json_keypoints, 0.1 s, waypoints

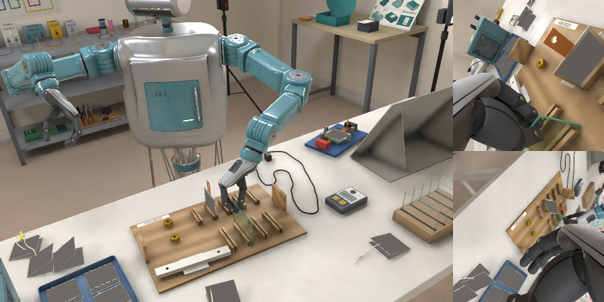R 498 -276 272, 69 -20 -69, -11 92 -37, 40, tips 15 20 124, 24 75 125, 6 75 125. L 607 223 92, 23 11 -97, -45 89 0, 0, tips 16 -40 124, 24 -53 125, 7 -53 125. Base. Camera 1496 242 785, -87 -4 -50, -1 100 -6
{"right": {"points": [415.0, -251.8, 355.3, 501.5, -303.2, 283.3, 494.9, -247.9, 260.9], "thumb": [15.1, 19.5, 124.5], "index": [23.8, 74.5, 125.5], "middle": [6.5, 74.7, 125.4]}, "left": {"points": [579.7, 208.9, 207.6, 602.7, 231.5, 91.5, 611.8, 213.6, 91.6], "thumb": [15.5, -39.7, 123.9], "index": [23.6, -52.5, 125.3], "middle": [7.3, -52.6, 125.1]}, "base": [0.0, 0.0, 0.000]}

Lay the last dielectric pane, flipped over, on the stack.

{"right": {"points": [415.1, -251.7, 355.5, 501.6, -302.9, 283.6, 494.6, -247.7, 260.8], "thumb": [15.3, 19.6, 124.5], "index": [23.8, 73.9, 125.4], "middle": [6.5, 74.1, 125.3]}, "left": {"points": [578.9, 209.4, 234.5, 602.4, 231.9, 118.5, 611.4, 214.1, 118.6], "thumb": [17.3, -55.9, 117.9], "index": [21.7, -45.0, 121.6], "middle": [5.4, -45.0, 120.8]}, "base": [0.3, -0.6, -0.001]}
